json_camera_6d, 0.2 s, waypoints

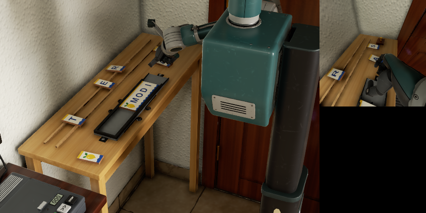R -21 -167 2016, -54 60 60, 42 -42 80, 28, tips 16 17 107, 16 77 108, 6 44 74, -10 41 65, -22 39 59. Base. Camera 1082, -2 -82 -58
{"arm": {"position": [-0.021, -0.167, 2.016], "rotation": [-0.728, -0.685, 0.027, 0.425, -0.421, 0.802], "gripper": 0.028, "thumb": [0.016, 0.017, 0.107], "index": [0.016, 0.077, 0.108], "middle": [0.006, 0.044, 0.074], "ring": [-0.010, 0.041, 0.065], "little": [-0.022, 0.039, 0.059]}, "base": [0.000, 0.000, 0.000]}

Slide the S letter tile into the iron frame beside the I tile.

{"arm": {"position": [-0.008, -0.197, 2.058], "rotation": [-0.668, -0.742, -0.057, 0.430, -0.448, 0.784], "gripper": 0.028, "thumb": [0.016, 0.017, 0.107], "index": [0.016, 0.077, 0.108], "middle": [0.006, 0.044, 0.074], "ring": [-0.010, 0.040, 0.065], "little": [-0.021, 0.039, 0.060]}, "base": [0.000, 0.000, 0.000]}
